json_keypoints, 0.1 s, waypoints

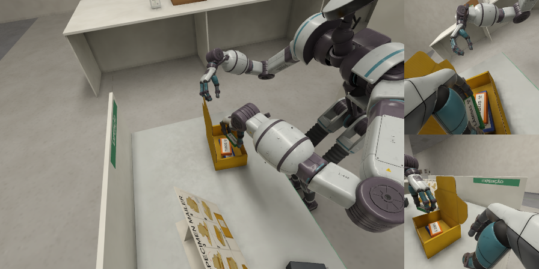R 585 -304 153, -9 57 -82, 89 42 19, 40, tips 21 28 153, 30 89 155, 6 88 154. L 589 41 151, 0 0 -100, -19 98 0, 80, tips 21 -7 154, 30 -107 155, 6 -108 155. Base. Camera 849 712 904, -12 -69 -71, -97 25 -8
{"right": {"points": [596.0, -372.4, 251.4, 558.0, -316.9, 147.6, 611.4, -291.3, 159.2], "thumb": [21.4, 27.7, 153.2], "index": [29.6, 88.5, 154.7], "middle": [6.3, 88.4, 154.5]}, "left": {"points": [588.6, 41.1, 271.4, 578.8, 90.3, 151.6, 598.2, -7.4, 151.3], "thumb": [21.3, -7.2, 153.5], "index": [29.5, -107.0, 154.6], "middle": [5.8, -107.5, 154.6]}, "base": [0.0, 0.0, 0.000]}

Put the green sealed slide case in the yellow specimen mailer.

{"right": {"points": [596.6, -372.0, 251.4, 558.7, -317.2, 147.1, 612.1, -291.1, 159.0], "thumb": [21.5, 27.0, 153.4], "index": [29.5, 88.2, 153.9], "middle": [6.3, 88.3, 154.5]}, "left": {"points": [598.7, -3.5, 228.8, 590.0, 38.1, 108.8, 607.4, -45.2, 108.8], "thumb": [21.7, -25.7, 152.3], "index": [29.1, -94.5, 154.4], "middle": [6.1, -101.2, 154.1]}, "base": [-0.7, -0.5, 0.000]}
